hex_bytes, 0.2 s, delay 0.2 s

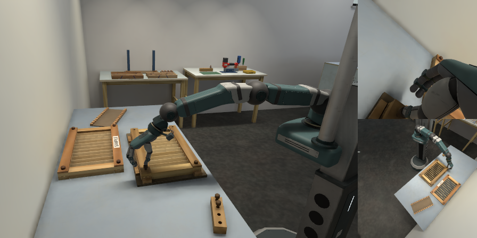R -130 529 829, 0 100 0, -98 0 -20, 27, tips 15 26 124, 24 68 125, 7 68 125. Base. Camera 617, 2 37 93, 100 -5 0

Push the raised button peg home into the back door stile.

804802851800800800BB080180C7FF800800800800800800800800800
